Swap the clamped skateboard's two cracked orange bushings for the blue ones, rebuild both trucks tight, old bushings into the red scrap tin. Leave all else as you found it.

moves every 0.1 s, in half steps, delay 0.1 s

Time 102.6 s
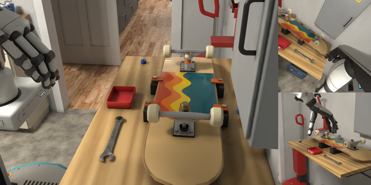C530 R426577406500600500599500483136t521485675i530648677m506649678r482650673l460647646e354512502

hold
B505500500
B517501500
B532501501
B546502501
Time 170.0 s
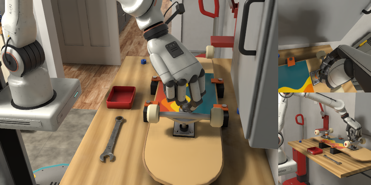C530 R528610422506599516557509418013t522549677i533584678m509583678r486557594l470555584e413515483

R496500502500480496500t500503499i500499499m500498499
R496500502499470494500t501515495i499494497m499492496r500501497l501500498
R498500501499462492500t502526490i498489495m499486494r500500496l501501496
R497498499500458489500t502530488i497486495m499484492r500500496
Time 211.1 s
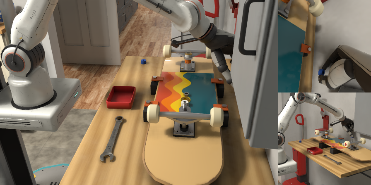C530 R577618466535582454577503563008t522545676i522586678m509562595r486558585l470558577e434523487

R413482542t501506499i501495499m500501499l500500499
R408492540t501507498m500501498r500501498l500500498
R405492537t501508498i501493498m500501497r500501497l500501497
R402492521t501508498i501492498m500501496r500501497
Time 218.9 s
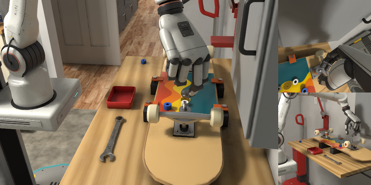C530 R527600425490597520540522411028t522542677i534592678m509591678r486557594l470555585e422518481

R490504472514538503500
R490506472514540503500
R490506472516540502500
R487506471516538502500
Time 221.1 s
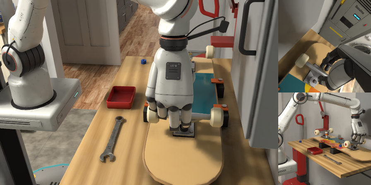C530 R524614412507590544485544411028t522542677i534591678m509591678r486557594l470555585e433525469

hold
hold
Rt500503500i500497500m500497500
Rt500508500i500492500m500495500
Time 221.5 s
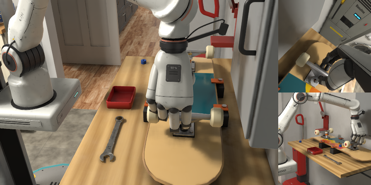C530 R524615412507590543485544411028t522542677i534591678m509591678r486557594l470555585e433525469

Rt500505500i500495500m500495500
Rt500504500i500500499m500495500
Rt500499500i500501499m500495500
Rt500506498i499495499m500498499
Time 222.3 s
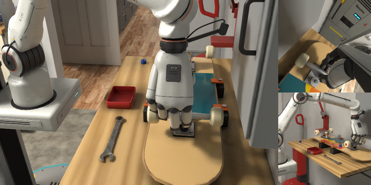C530 R524615412507590543485544411016t521548676i534587678m509585677r486557590l470556581e433525469

R498490505482500503500t502519494i499489496r500500496
R499482503482500503500t502521493m499493497r500501496l501501497
R498476501486500502500m500491496r500501496l500501497
R498464494492500501500t502522493i498490497m500490496r500501496l500501497
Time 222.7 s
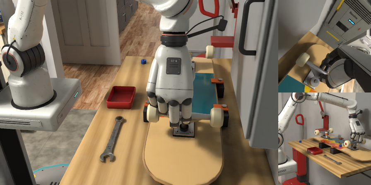C530 R524614412506594532485533407012t522550676i534584677m509584677r486558585l470557577e431524473

R496458491r500501496l500501497
R496458491m499490495l500501497
R497456493t502522492r499502498l500501498
R498444501
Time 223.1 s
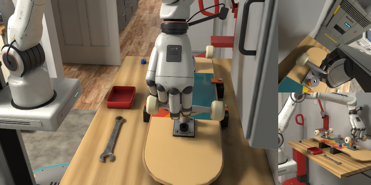C530 R524604411505595530484530406012t522551676i534584678m509584677r486559581l469559573e430523473

R502434519497500499500
R507446556488500498500i498489496r500502499
R510472589477502497500
R512496608471502497500
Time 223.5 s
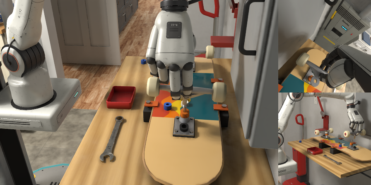C530 R525595420507597522484522404012t522551676i533584678m509584677r486561580l469559572e426520480

R512504614471502497500
R512508613471502497500
R513508610471502497500
R513510612472502497500
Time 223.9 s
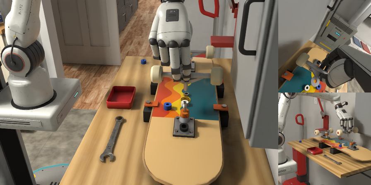C530 R529596443509600498482499402012t522551676i533584678m509584677r486561580l469559572e422517491

R514510614472502497500
R512512613471504497500
R511514606473504499500
R512528597478502499500
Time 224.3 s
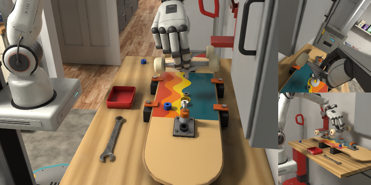C530 R532599466512596475479478405012t522551676i533584678m509584677r486561580l469559572e427519500

R511542580482500499500
R506556554489500500500
R502562534496502500500
R501556517
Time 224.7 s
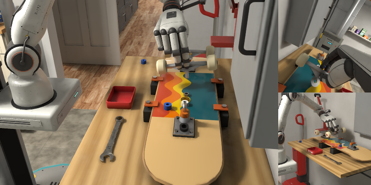C530 R534608479512593465479468408012t522550676i533584678m509584677r486561580l469559572e434523506

R500542509
R497520503
R497504499t501521493i498489496m499490496
hold
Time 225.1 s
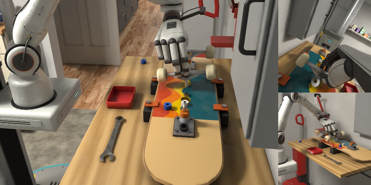C530 R535617481512593465478468408012t522550676i533584678m509584677r486561580l469559572e438526508

hold
hold
hold
R497496497
hold
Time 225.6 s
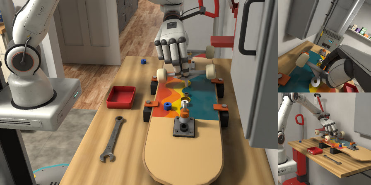C530 R535617481512593466478469408012t521550676i533584678m508584677r486561580l469559572e438526508

R498496496
hold
hold
hold
R497504499
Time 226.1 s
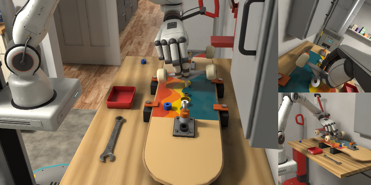C530 R535616480512593466478469408012t521550676i533584678m508584677r486561580l469559572e438526508

R497510499502500499500
R497512499
R497508499
R497504499
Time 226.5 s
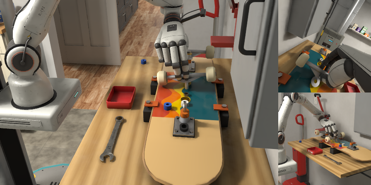C530 R535619480512593466478469407012t521550676i533584678m508584677r486561580l469559572e439526508

hold
hold
R497498499t501511497i499494498m500495498
Rt500501500i500500501m500499500
Rt500499500i500501500m500501500
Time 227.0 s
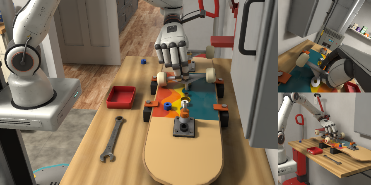C530 R535620480512593466478469407014t521549676i533584678m508584678r486561580l469559572e439526508

Rt500499500i500502500m500502500
Rt500499499i500502499m500502499
Rt500498500i500503500m500503500
Rt500490500i500508500m500508500r500497504l501498504
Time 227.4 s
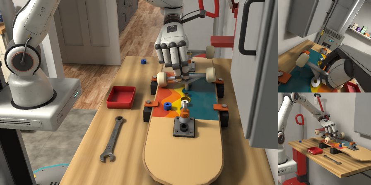C530 R535620481512593466478469407019t521547676i533587678m508587677r486561580l469559572e439526508

Rr500496505l500498504
Ri500505500r500498509l501497505
Rm500502500r500500506l501499507
R496490502r500500504
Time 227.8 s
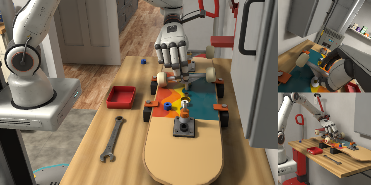C530 R535620481512593466478469407035t521538676i533594678m508594677r486558588l470556579e439526508

R494474507r500500503l500500505
R491452500i500501500r500500503
R488432481r500500503
R487430449505490502500
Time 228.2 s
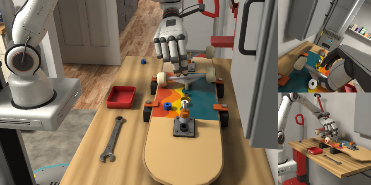C530 R533610480512593466478469407036t521538676i533595678m509595677r486558592l469556584e435524507

R487446414513474505500r500499502l501500501
R486466393520460507500
R486482386525452507500
R487490388525450507500
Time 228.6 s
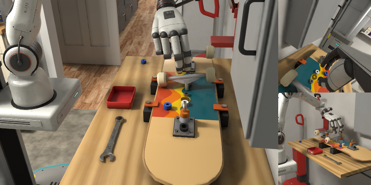C530 R531603460514598483505482402036t521538676i533595678m509595677r486557594l470556585e417515496

R488492392524450505500
R490492397524450505500
R491492408519456505500
R494492420516464502500
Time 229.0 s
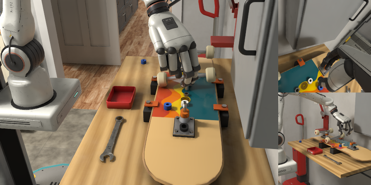C530 R529602442511599504537500407036t521538676i533595678m508595677r486557594l470556585e408513491

R497494427513466501500
R496508430513468501500
R497532434514470503500
R497556453512478502500
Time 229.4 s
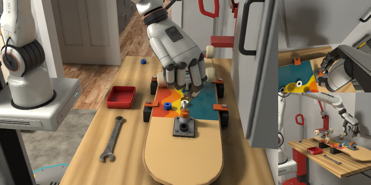C530 R528603427505598517559511420036t521538676i533595678m508595677r486557594l470556585e410514486

R498570479
R500566500
R499550507
R498528505
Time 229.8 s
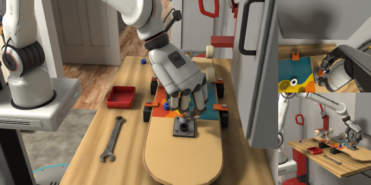C530 R528616423503598521565514425036t521538676i533595678m508595677r486557594l470556585e416516481

R497512503
hold
hold
hold
hold
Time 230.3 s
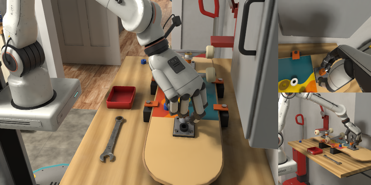C530 R528619424503598521564514425036t521538676i533595678m508595677r486557594l470556585e416516480

hold
R499500503
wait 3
Rt500504500i500496500m500496500
hold
Rt500504500i500496500m500496500
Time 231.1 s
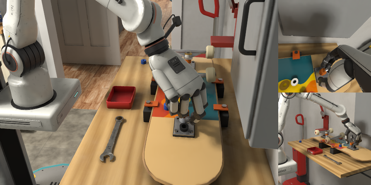C530 R528619424503598521564514425032t521540676i533593678m508593677r486557594l470556585e416516480

Rt500503500i500496500m500496500
Rt500503500i500496500
Rt500503500i500496500m500496500
Rt500503500i500496500m500496500
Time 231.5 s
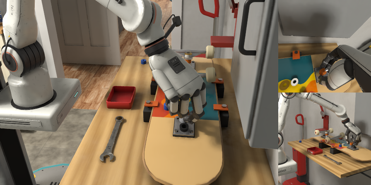C530 R528619424503598521564514425024t521543676i533589678m508589677r486557594l470556585e416516480

Rt500503500i500495500m500496500
Rt500503500i500501500m500501500
Rt500499500i500499500m501500500
Rt500503499i500497499m500498499r500500499l500500499
Rt501506499i499494499m500496499r500500496l500500496
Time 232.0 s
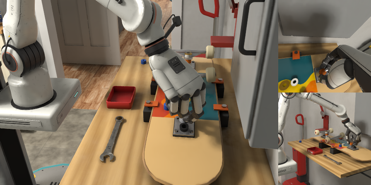C530 R528619424503598521564514425019t521546676i534586678m509586678r486557594l470556585e416516480

Rt501509498i499494498m500495498l501500496
Rr500500496l501501496
R497486499i499494498m500495498r500500496l501501496
R496466495t501508498r500500496
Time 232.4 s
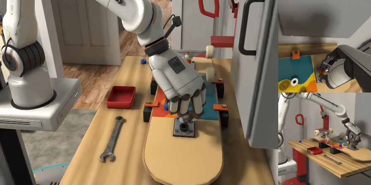C530 R528619424503598521564514425016t521548676i534585678m509585678r486557588l470556579e416516480

R497450493r500501496l500501497
R496446491r500501496l500501497
R496448491
R496448491r499501496l500501497
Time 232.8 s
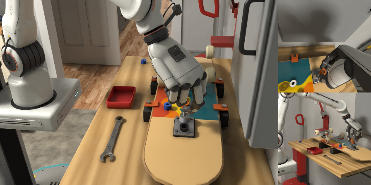C530 R528608421504598521564514425016t521548676i534585678m509585677r487557584l470558575e414515481

R483454512498506501500
R460460543494518502500
R439480576493530505500r500502498l500501498
R427500599492538506500
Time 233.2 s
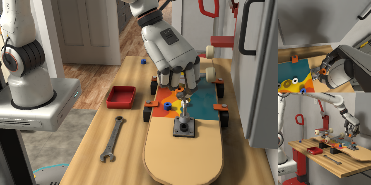C530 R520600429505598518554512417016t522547676i534585678m509585677r486559580l469559573e404513488

R423522609491540508500
R422532608492538508500r499502499
R423538605493538509500
R425542604493538509500
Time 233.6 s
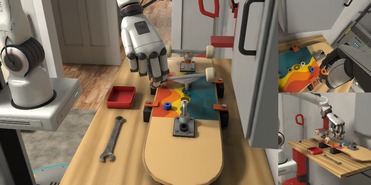C530 R506605449506599510530508405016t522547676i534585678m509585677r486561579l469560572e392512494

R425546609493538509500
R425544609494538511500
R430546600496538511500
R431552597496536511500
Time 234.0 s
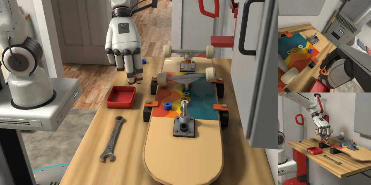C530 R491614472504600502501502400016t522547676i534585678m509585677r485561579l469560572e386512494

R448554572497526508500
R471554539501514506500
R488540512
R494520502t500509498m500496499
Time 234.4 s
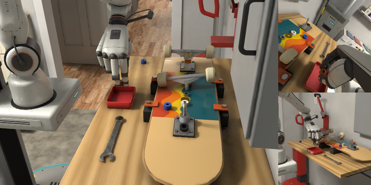C530 R482625484501600498484499401016t522547676i534585678m509585677r485561579l469560572e393512494

hold
hold
R500502500
R503514497
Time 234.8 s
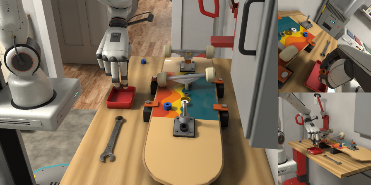C530 R481627485500600500485500401016t521547677i534585678m509585678r485561579l469560572e394512495

R504526494
R504536494500498500500
R502538495
R501538497
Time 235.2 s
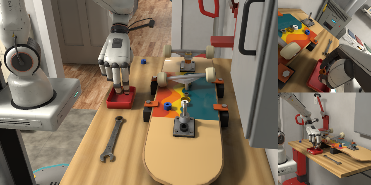C530 R482634484500600500486500401016t521547677i534585678m509585678r485561579l469560572e399512496

R499532498
R499520498
hold
hold
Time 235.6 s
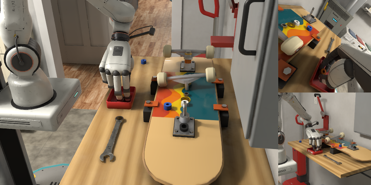C530 R483639484500600500486500401016t521547677i534585678m509585678r485561579l469560572e402512497

hold
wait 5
Rt500505498i500498499m500498499
Rt500501500i500499500m500499500
Rt500499500i500501500m500501500
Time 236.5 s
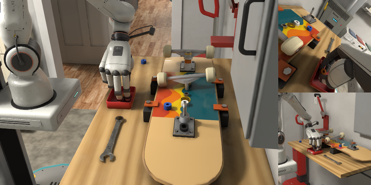C530 R483639484500600500486500401017t521547676i534585678m509585678r485561579l469560572e402512497

Rt500498500i500502500m500502500
Rt500498500i500503500m500503500
Rt500498500
Rm500502500r500499502l500499502
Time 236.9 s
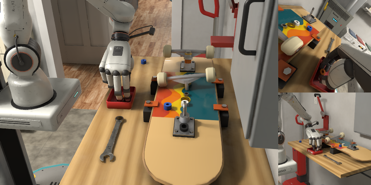C530 R483639484500600500486500401023t521544677i534588678m509588678r485561579l469560572e402512497

Rr501495505l501497507
R499490498r500497509l501498505
R499474498r500499505l501498508
R499462498r500500503
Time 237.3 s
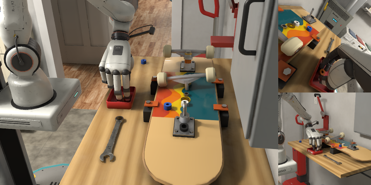C530 R483637483500600500486500401024t521544677i534589678m509589678r486557586l469557578e402512497

R499460498r500500503l501499505
R506450493
R514432483500498500500r500500503l501500502
R532426464500496500500r500500503
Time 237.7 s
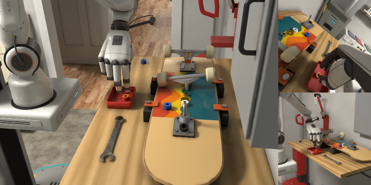C530 R484627482500600500486500401024t521544677i534589678m509589678r486557590l470556584e396512495

R554438444500494500500r500500503
R570456426500492500500
R578472418500490500500r500500502
R579480416500490500500r500500501
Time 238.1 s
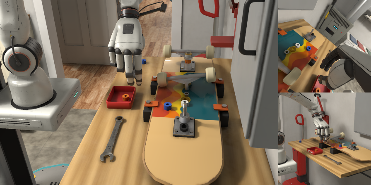C530 R498614467500600501492501400024t521544677i534589678m509589678r486557593l470556584e399512494

R577482417497492499500
R579486416497492497500
R575496422498492496500
R557512440498494496500
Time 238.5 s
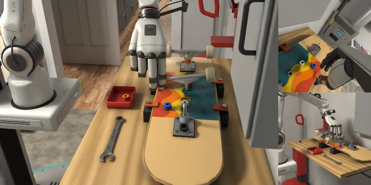C530 R512611452499600501498501400024t521544677i534589678m509589678r486557594l470556584e409513493

R528528468
R509528490497498497500
R501516497
hold
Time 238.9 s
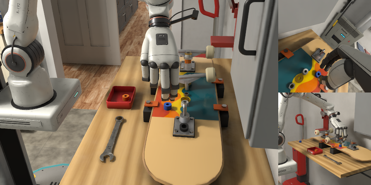C530 R518616446499600501500501400024t521544677i534589678m509589678r486557594l470556584e417515491

hold
hold
R498512501t500495500i500505500m500505500
R496526502
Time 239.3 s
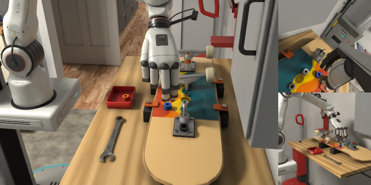C530 R519616446500600500500500400024t521543677i534589678m509589678r486557594l470556584e417515491

R496534500
R497534499
R497528499t501500500
R498522501
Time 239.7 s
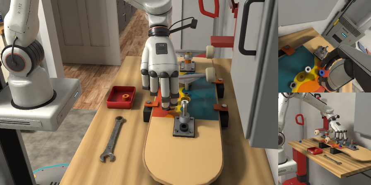C530 R518625446500600500500500400034t521539677i534594678m509594678r486557594l470556584e420516491

R498510501
hold
hold
Rt500505500i500495500m500494500
R497498499
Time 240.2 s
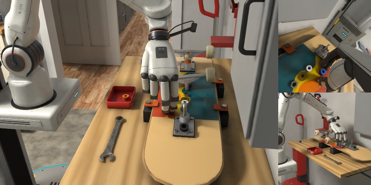C530 R518626446500600500500500400033t521539677i534594678m509594678r486557594l470556584e421516491

Rt500505500i500494500m500494500
Rt500505500i500494500m500494500
Ri500494500m500494500
Rt500505500i500494500m500494500
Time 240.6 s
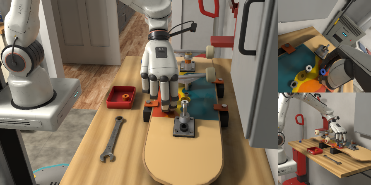C530 R518626446500600500500500400020t522545677i534587678m509587678r486557594l470556584e421516491

Rt500501499i500498499m499498499
R498494501t500505498i499498499m499498498r500500499
R498476501t501509497i499497498m499497497r500500496l500500497
R498448496t501512497i499495498m500496498l501500496
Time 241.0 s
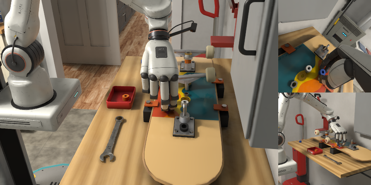C530 R518625446500600500500500400016t521546676i534584678m509583678r486557593l470556584e420516491

R502418484504490498500t501510498r500500496l501501496
R509402470507478497500r500500496l501501496
R514410451510466493500m500496499r500500496
R519438437512456493500r500501496l500501497
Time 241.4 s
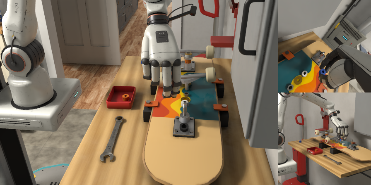C530 R519610443501600503508503400015t521547676i534584678m509583677r486557588l470557579e413514491

R520464430514452492500r500501496l500501497
R522476430513450490500
R521484432512452488500r499501496l500501497
R521488437510456489500
